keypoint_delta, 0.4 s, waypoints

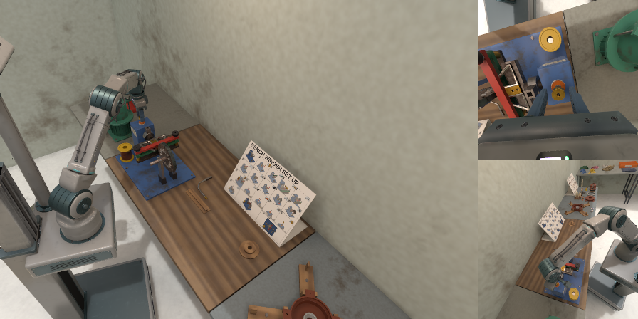R -425 966 1312, 0 100 0, -50 0 87, 42. Base. Camera 2033, 6 68 73, 100 -9 0

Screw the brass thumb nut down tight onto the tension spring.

R500501500507499538493499461 B500500500
